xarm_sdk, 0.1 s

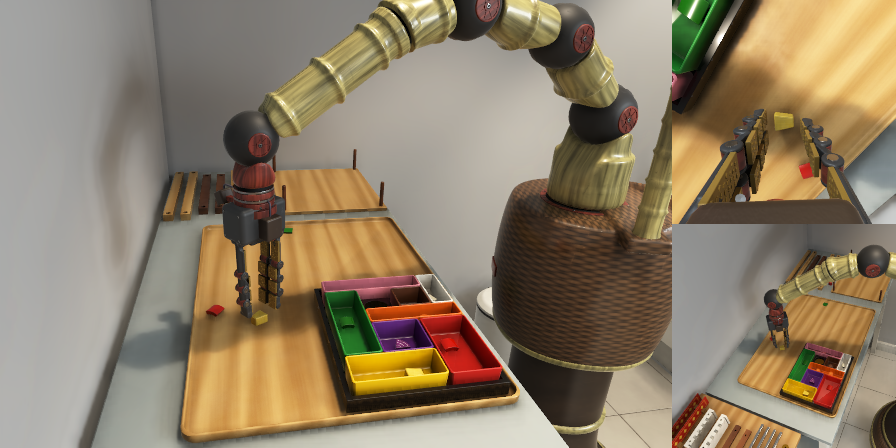R 658 431 911, 0 -1 -100, 53 85 -1, 38. Base. Camera 422 1164 1379, 13 -91 -39, -99 -15 3
arm.set_servo_cartesian([657.7, 430.9, 911.0, -179.7, 0.2, 148.0])
arm.set_gripper_position(243)
base.move(0.0, 0.0, 0.0)

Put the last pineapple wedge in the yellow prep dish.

arm.set_servo_cartesian([658.0, 431.2, 892.7, -179.6, 0.1, 148.3])
base.move(-0.1, 0.0, 0.0)
